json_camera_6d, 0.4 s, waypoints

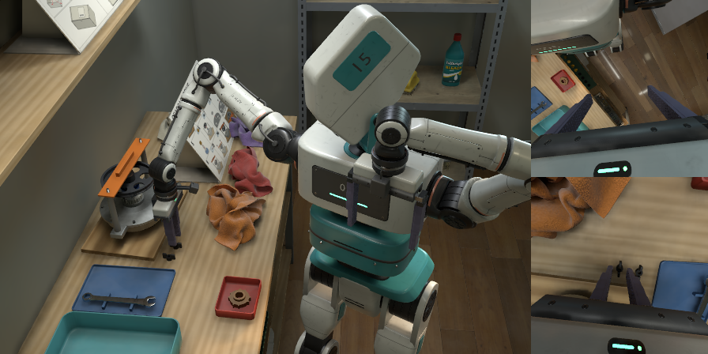R -280 185 1898, 4 79 61, -21 60 -77, 32. L 245 112 1293, 4 79 61, 84 30 -45, 128. Base. Camera 1330, -4 -79 -61
{"right": {"position": [-0.280, 0.185, 1.898], "rotation": [0.977, 0.094, -0.193, -0.210, 0.601, -0.771], "gripper": 0.032}, "left": {"position": [0.245, 0.112, 1.293], "rotation": [0.546, -0.526, 0.652, 0.837, 0.305, -0.455], "gripper": 0.128}, "base": [0.000, 0.000, 0.000]}

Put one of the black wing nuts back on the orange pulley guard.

{"right": {"position": [-0.279, 0.207, 1.915], "rotation": [0.977, 0.094, -0.193, -0.210, 0.601, -0.771], "gripper": 0.032}, "left": {"position": [0.245, 0.112, 1.293], "rotation": [0.546, -0.526, 0.652, 0.837, 0.305, -0.455], "gripper": 0.128}, "base": [0.000, 0.000, 0.000]}
